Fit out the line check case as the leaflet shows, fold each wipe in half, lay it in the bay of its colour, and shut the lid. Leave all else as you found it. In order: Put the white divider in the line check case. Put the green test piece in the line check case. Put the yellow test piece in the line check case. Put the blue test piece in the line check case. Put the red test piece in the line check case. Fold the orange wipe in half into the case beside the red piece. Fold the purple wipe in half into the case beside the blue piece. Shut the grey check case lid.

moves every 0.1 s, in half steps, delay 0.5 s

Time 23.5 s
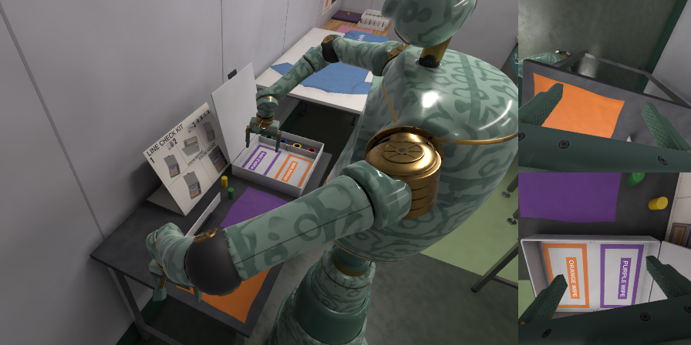C541 R517693507500600500402500519110e572593524 L457702356500600500407500536110e493599314

R500498500
Re500504502 Le499502496
hold
Re503506505 Le499504494
Re503506505 Le498504492
Re505508505 Le500508492
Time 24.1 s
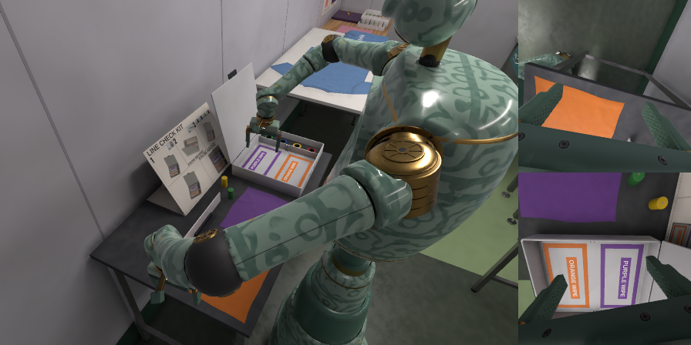C541 R517693507500600500402500519110e572593524 L457702356500600500407500536110e493599314

Re505506505 Le500506492
R502498500e506508507 L500498502e498508492
Re506510507 Le500510490
Re506512507 Le499510488
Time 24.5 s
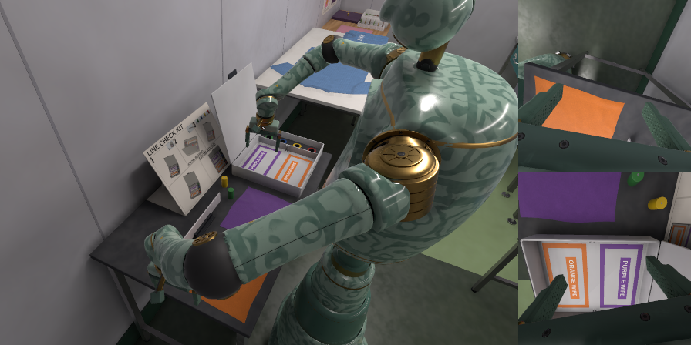C541 R517693507500600500402500519110e572594525 L457702356500600500407500536110e492600313

Re506512507 Le499510488
Re506514507 Le501514487
Re506514507 Le501514487
R500498500e508516508 Le499516488
